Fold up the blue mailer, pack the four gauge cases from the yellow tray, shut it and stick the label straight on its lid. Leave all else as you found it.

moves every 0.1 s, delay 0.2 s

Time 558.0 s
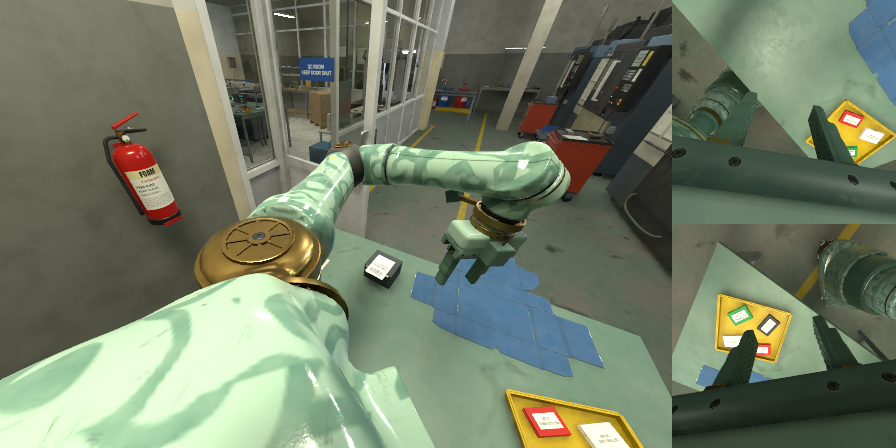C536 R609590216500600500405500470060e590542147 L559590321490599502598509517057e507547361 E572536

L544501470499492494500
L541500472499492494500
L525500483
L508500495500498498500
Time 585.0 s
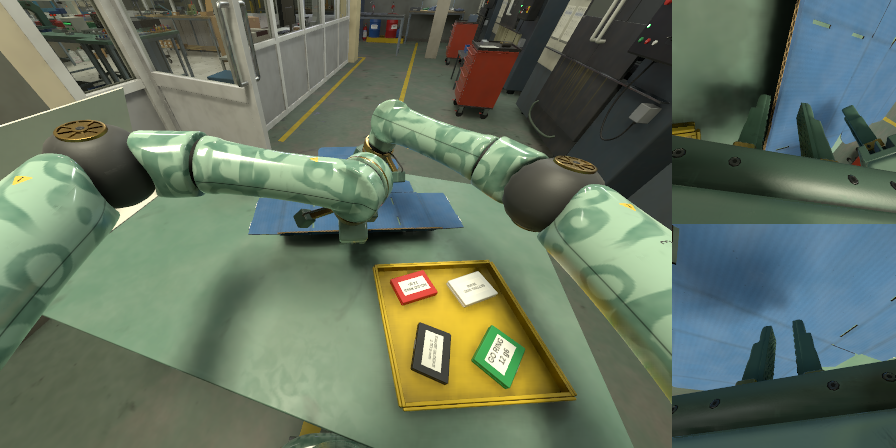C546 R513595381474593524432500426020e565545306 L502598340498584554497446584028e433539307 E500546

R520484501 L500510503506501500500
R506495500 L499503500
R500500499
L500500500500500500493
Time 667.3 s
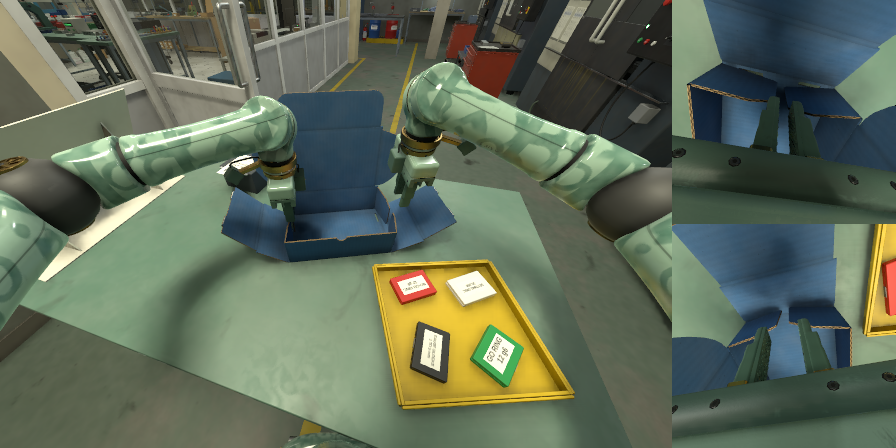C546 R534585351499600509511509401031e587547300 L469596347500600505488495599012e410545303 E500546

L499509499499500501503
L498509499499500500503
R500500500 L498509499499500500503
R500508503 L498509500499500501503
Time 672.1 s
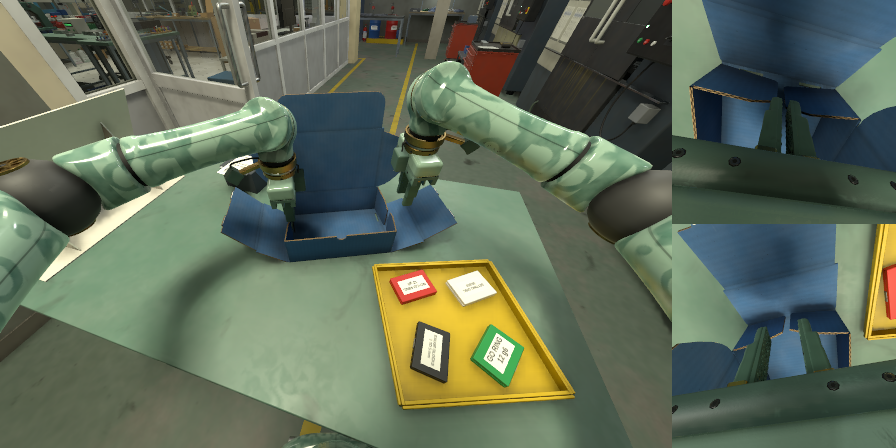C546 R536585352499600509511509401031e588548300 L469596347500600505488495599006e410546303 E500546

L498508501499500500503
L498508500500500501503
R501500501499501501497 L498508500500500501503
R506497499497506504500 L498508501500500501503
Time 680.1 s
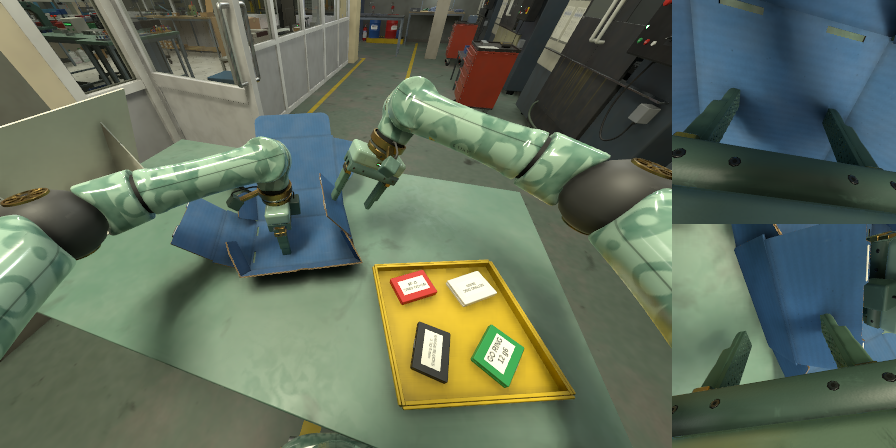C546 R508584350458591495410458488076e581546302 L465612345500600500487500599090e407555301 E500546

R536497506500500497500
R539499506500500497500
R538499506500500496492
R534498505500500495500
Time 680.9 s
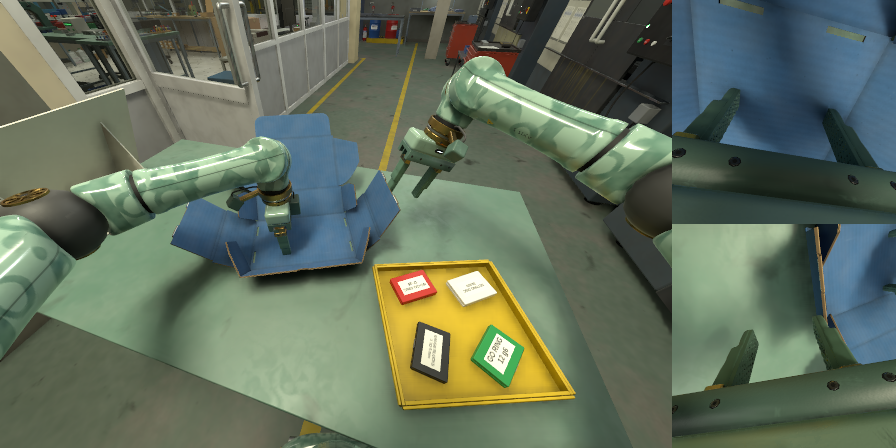C546 R538582354467594496407466487060e594542296 L465612345500600500487500599090e408555301 E500546

R521491504502486497505
R511484503502483498500
R502479503502483498504
R494478502503483498500
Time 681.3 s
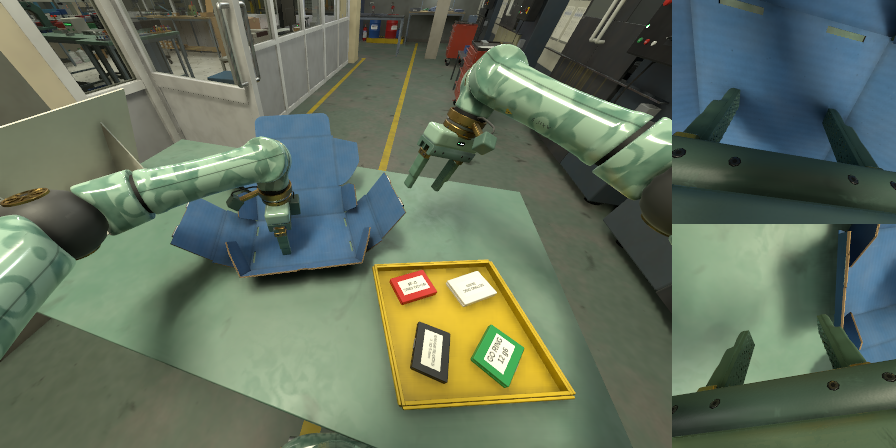C546 R546579355471596494408471474069e595541296 L465612345500600500487500599090e407555301 E500546

R490480502503483498504
R484483502502483498500
R479488501502483498504
R477494500502482498500
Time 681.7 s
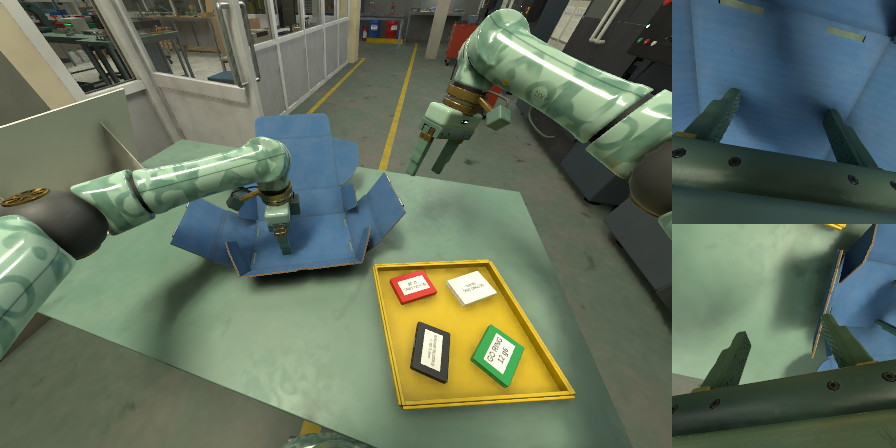C546 R542569356476597490419475447077e587534299 L465612345500600500487500599090e407555301 E500546

R477497501503482498504
R476499501503483498500
R476501500502484498505
R475502500502483498500
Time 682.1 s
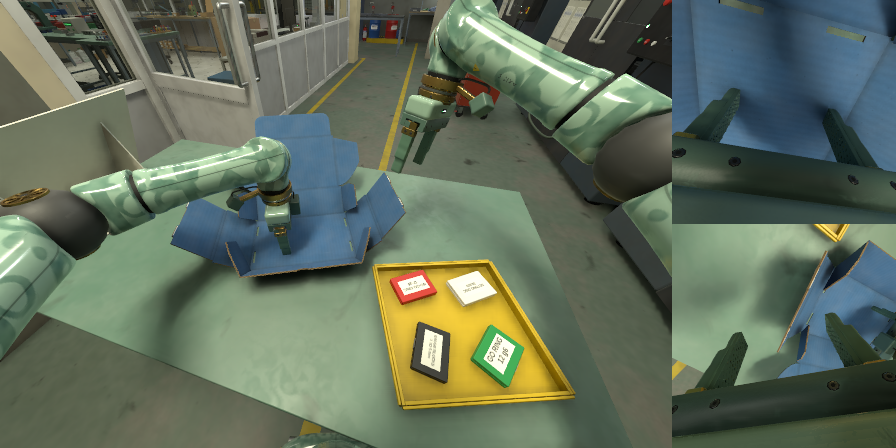C546 R532567356483598489436480426085e577533303 L465612345500600500487500599090e407555301 E500546

R476502501503483498504
R476502501503483498500
R476503500502483498504
R476505500502483499500
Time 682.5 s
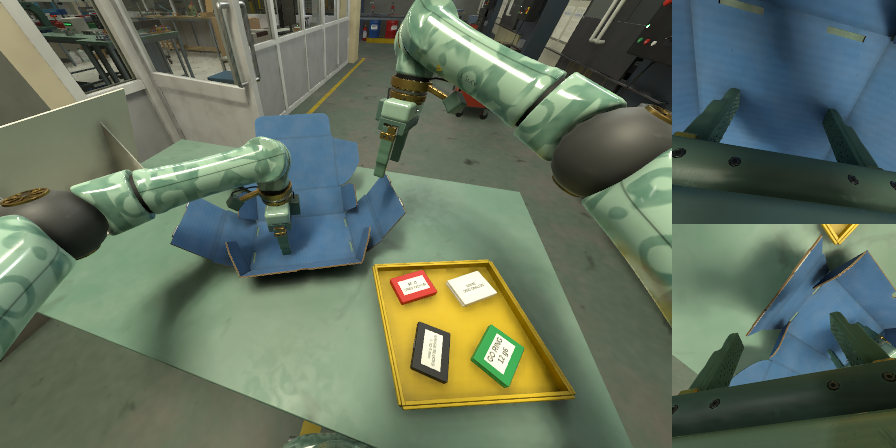C546 R523567356488599489454484413094e569533305 L465612345500600500487500599090e408555301 E500546

R478508501503483499504
R481512501503483498500
R484516501503483498504
R489520502503483498500
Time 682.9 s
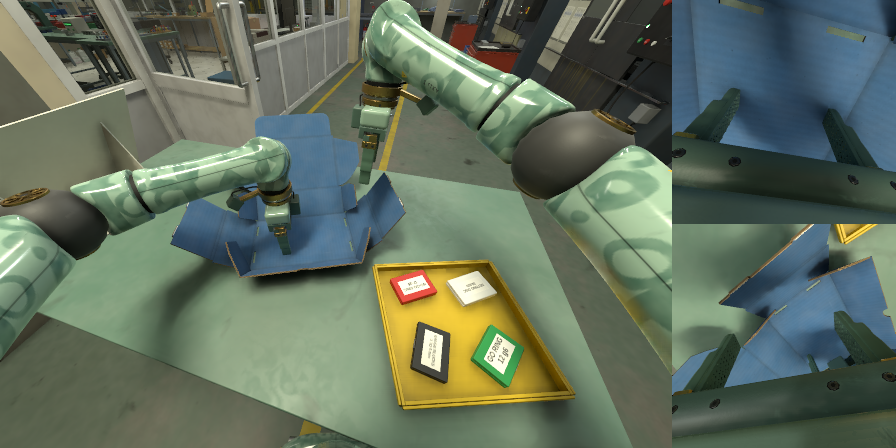C546 R512571357494599490481489402102e556535306 L465612345500600500487500599090e408555301 E500546

R495523503502483498504
R498524502502483499500
R500522502503484499500
R501513501502490499500
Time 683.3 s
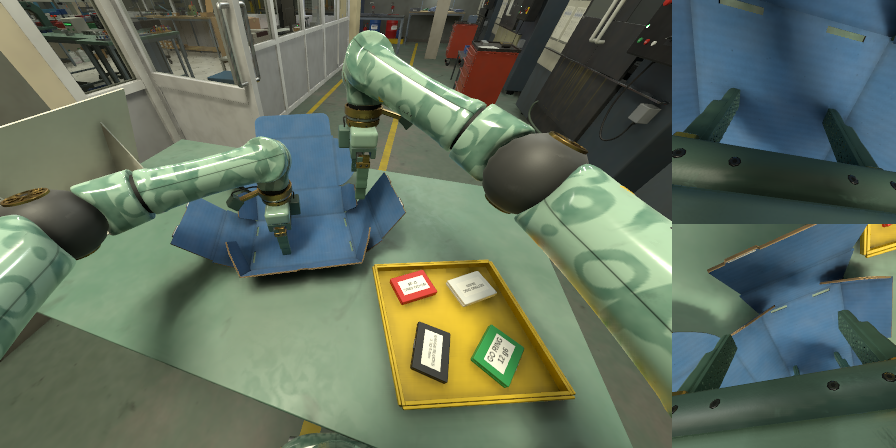C546 R509581357499600493507493401110e553542306 L465612345500600500487500599090e408555301 E500546

R500504501
hold
hold
R500506499500501500500
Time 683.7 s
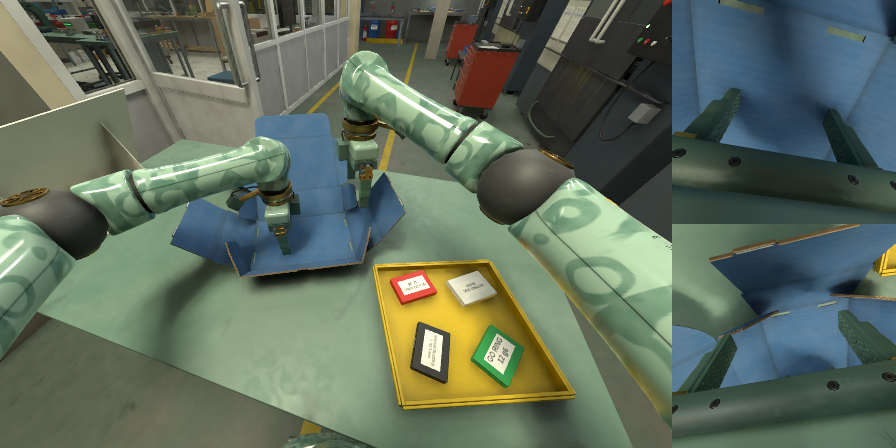C546 R509584358501600494516494401110e553545306 L465612345500600500487500599090e408555301 E500546

R501511498499502500500
R501511498
R500508500
R500505500
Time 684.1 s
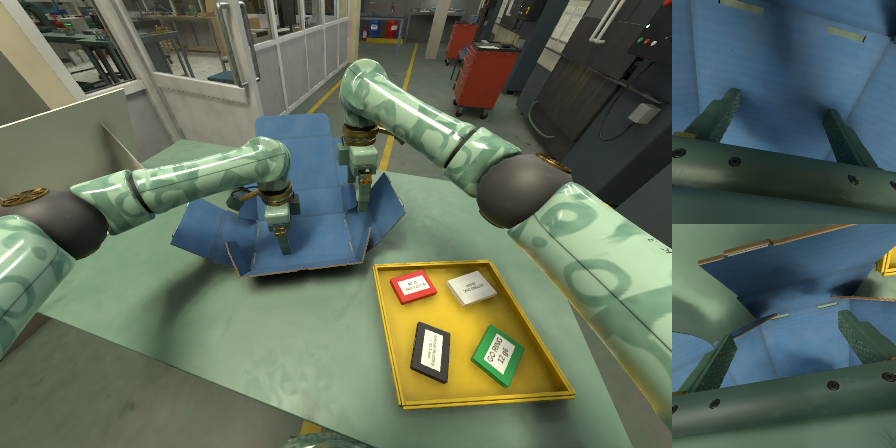C546 R509588357501600494514494401110e554547306 L465612345500600500487500599090e407555301 E500546

hold
hold
hold
R500503495
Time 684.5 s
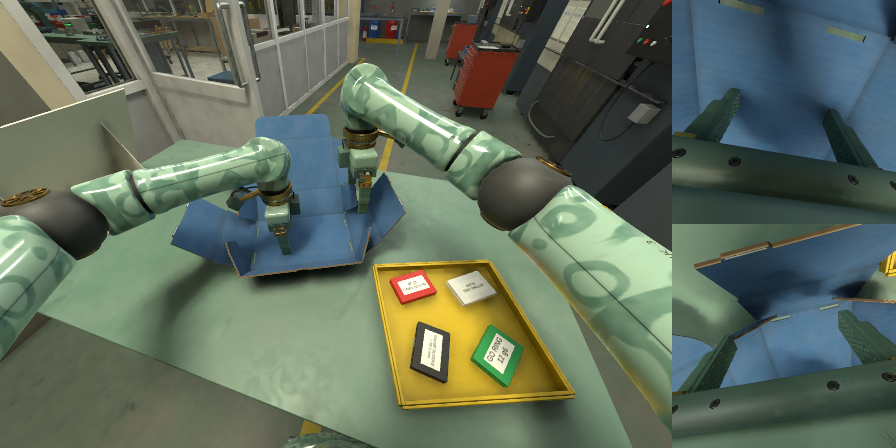C546 R509588358501600495514495401110e555548306 L465612345500600500487500599090e408555301 E500546

R500502490
R501503488
R501503488
R501503488497499500500
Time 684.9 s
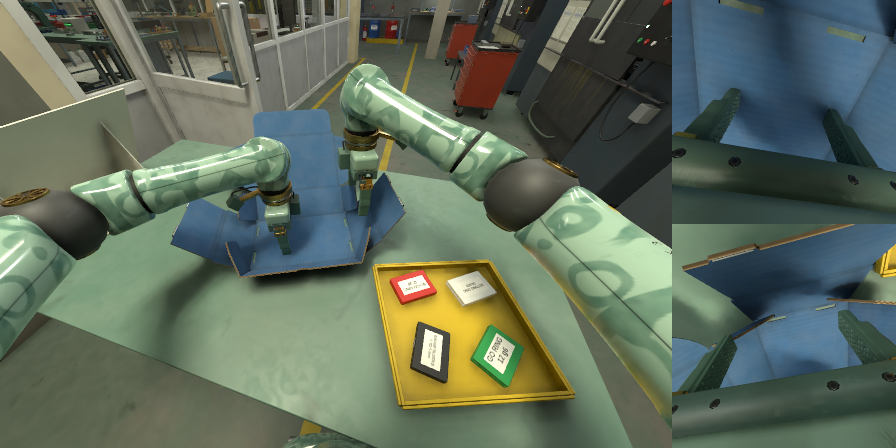C546 R509588354501600495514495401110e558548306 L465612345500600500487500599090e408555301 E500546

R501504488496499499500
R501504488495499499500
R501504489495500500500
R501505489497500500500
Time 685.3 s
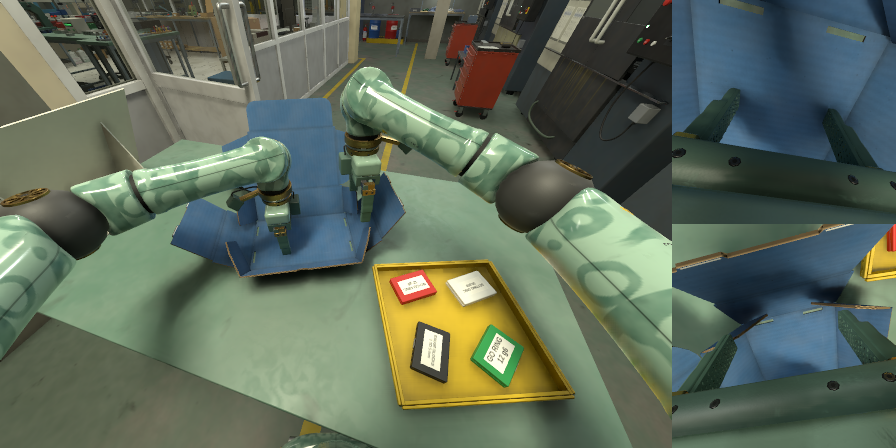C546 R510588350501600493515493401110e561548306 L465612345500600500487500599090e407555301 E500546

R501506489
R501507489499499500500
R501508490500499500500
hold
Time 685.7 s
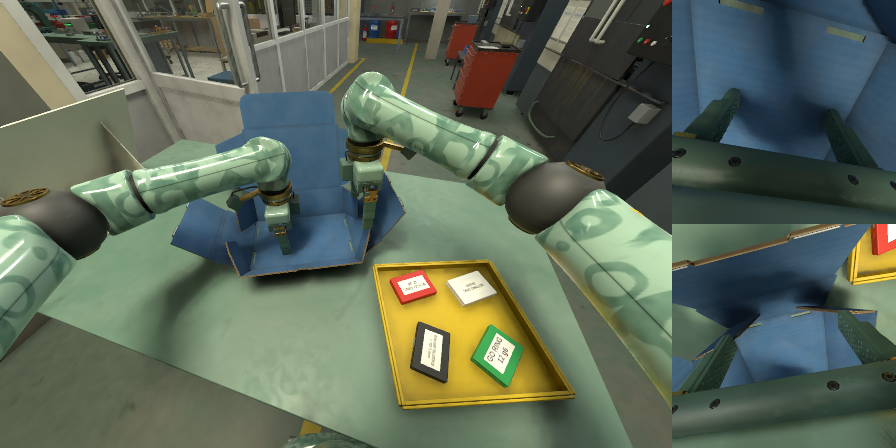C546 R511589345501600492515492401110e566549305 L465612345500600500487500599090e408555301 E500546

R500505498
hold
hold
hold
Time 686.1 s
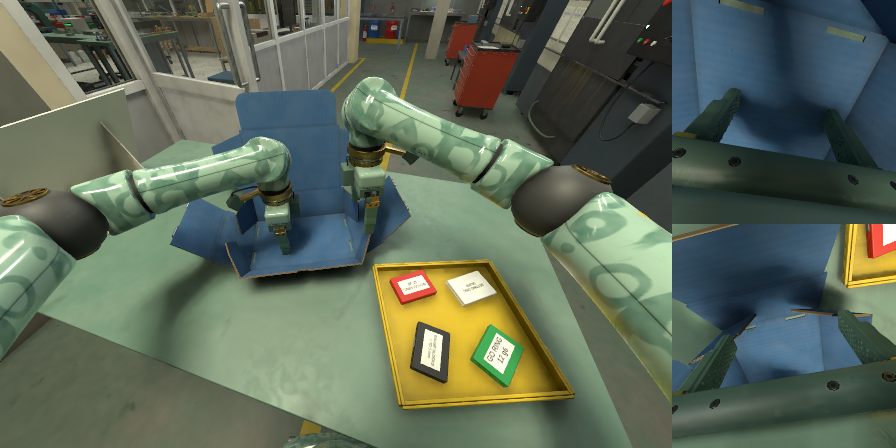C546 R511590344502600492515492401110e567550305 L465612345500600500487500599090e408555301 E500546

R496503502500500501500
R493503504501499501495
R492503505501500500500
R492503505501501500493
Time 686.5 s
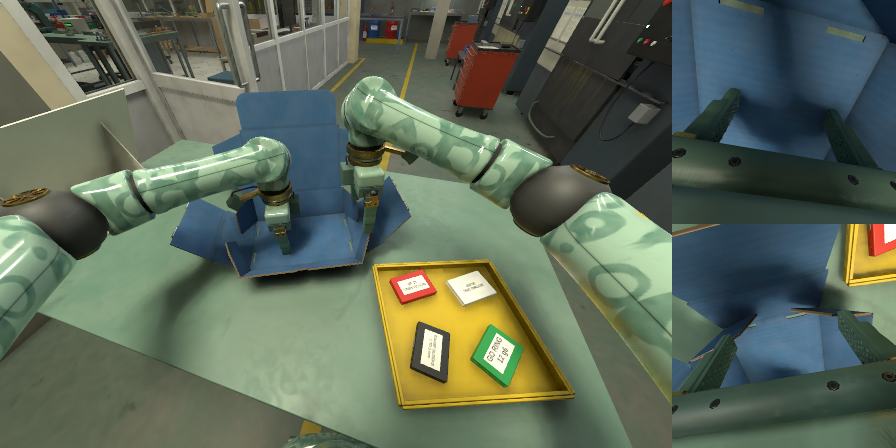C546 R510590345501600494516493402108e566550305 L464612345500600500487500599090e407555301 E500546

R492503505502501501500
R492503505503501501500
R492504505503501500500
R492504505503501500497
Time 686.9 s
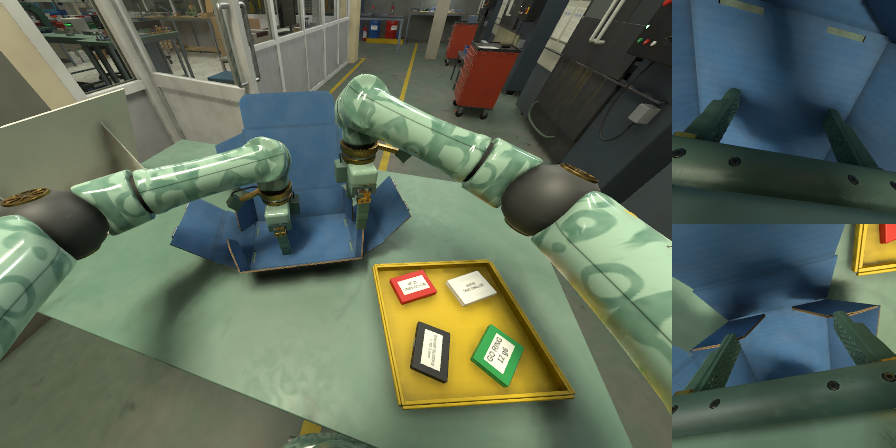C546 R507589347500600497514497401101e563550306 L465612345500600500487500599090e407555301 E500546

hold
R498504501
hold
hold
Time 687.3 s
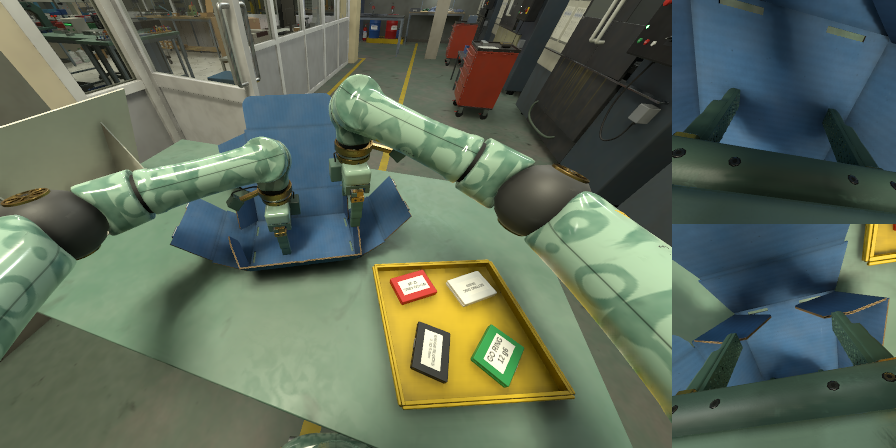C546 R505589348501600500514500401097e561550306 L465612345500600500487500599090e408555301 E500546

L500501499
L499493499500500500470
L495481497500500500500
L491470495500500500460
L489467493499500500470
L488469493499499499486
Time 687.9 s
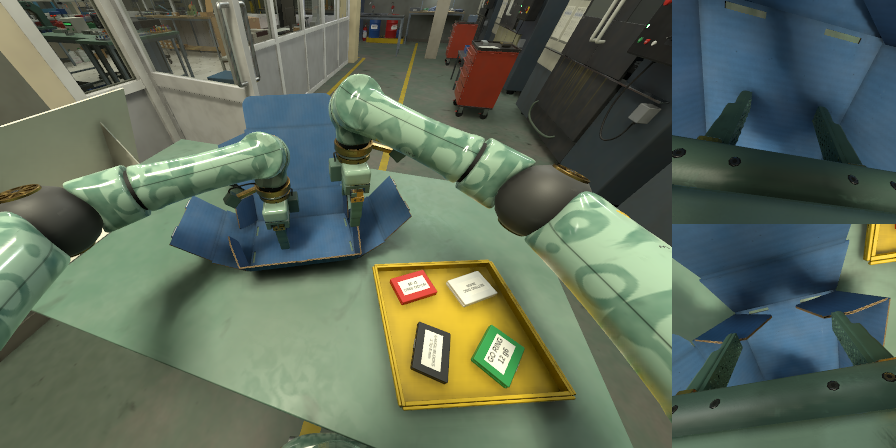C546 R505589348500600500514500401097e561550306 L463606343500600500487500599046e405550300 E500546

L482475493497493497500
L475481492495487495500
L473483492494484493500
L474482491494484493497
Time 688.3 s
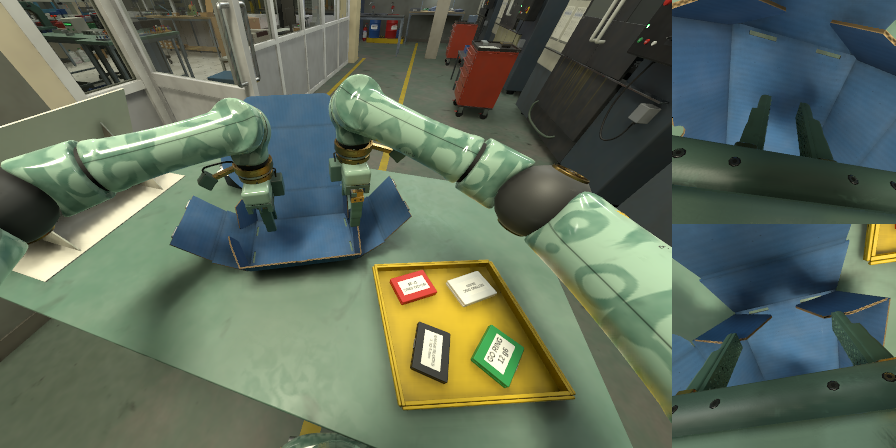C546 R505589348500600500514500401097e561550306 L456594340503600498480503598028e396543297 E500546

L477479490494484493500
L480478488494484493500
L478479489495484493500
L475483491494484494496
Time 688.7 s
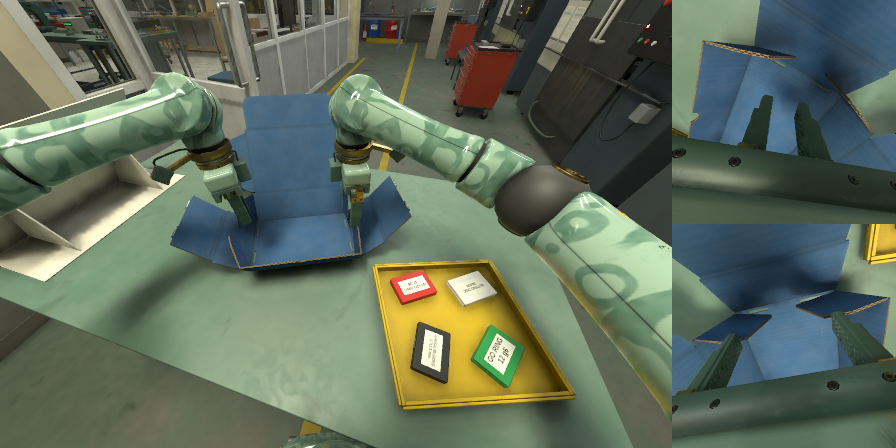C546 R505589348500600500514500401097e561550306 L445586336515598492457514589025e385539289 E500546

L472488493494484493500
L469492495494484493500
L467494496494484493500
L467495497495484493497
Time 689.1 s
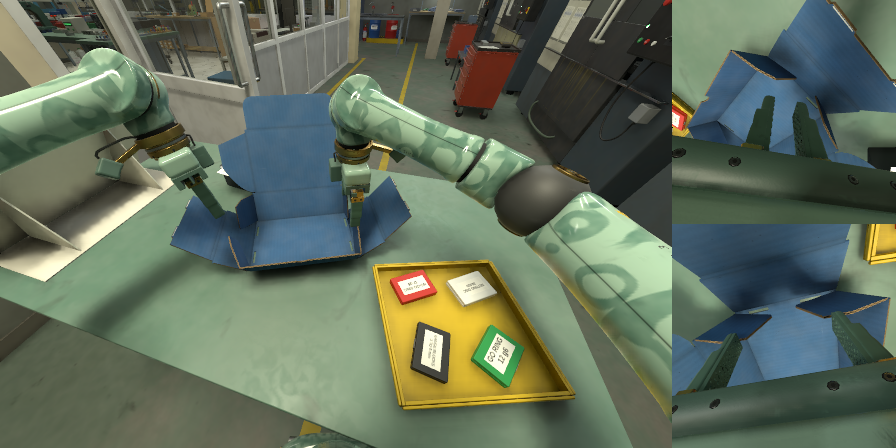C546 R505589348500600500514500401097e561550306 L434579332528595489439526575021e376538279 E500546

L467497497495484493500
L467499498494484494500
L468503500494484494500
L469508503495484493497
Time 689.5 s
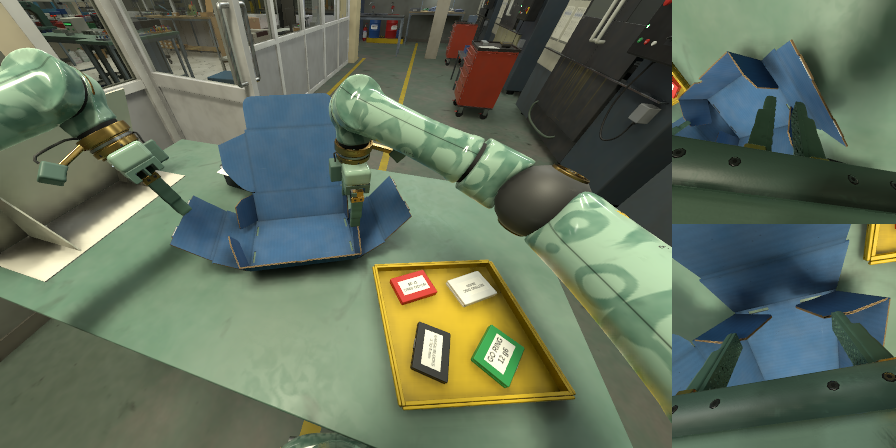C546 R505589348500600500514500401097e562550306 L419577331541591490426539555018e369539270 E500546

L472515506495484493500
L477520508495484493500
L487523508495484493500
L497523507494484493500
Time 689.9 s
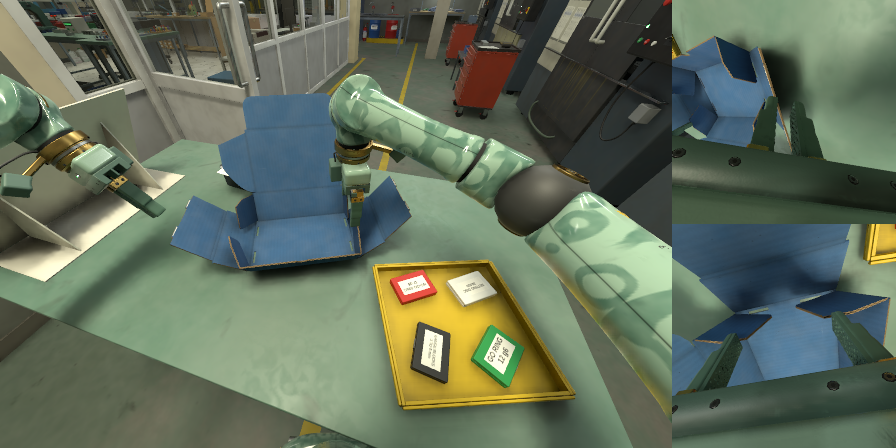C546 R505589348500600500514500401097e562550306 L407582332552585494420551532015e366542265 E500546

L506520506494484494500
L513517505495483494500
L518514504495483493500
L518511503496485493500
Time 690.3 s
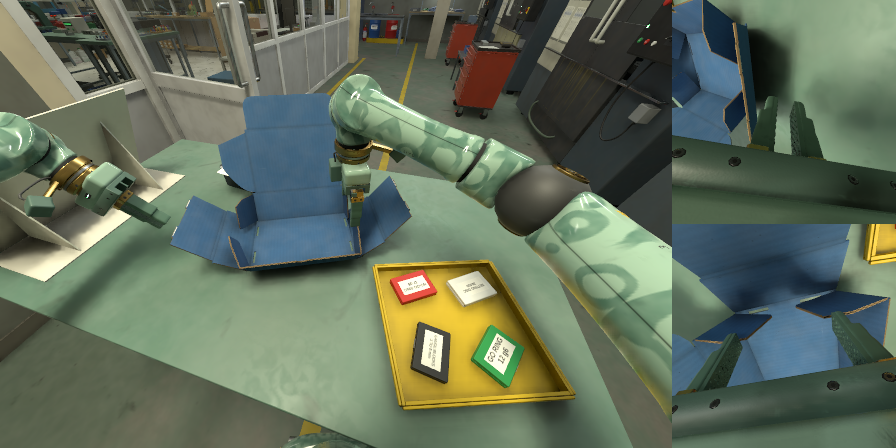C546 R505589348500600500514500401097e562550306 L406591335561579501421561507015e365546263 E500546

L512506502497491496500
hold
hold
hold
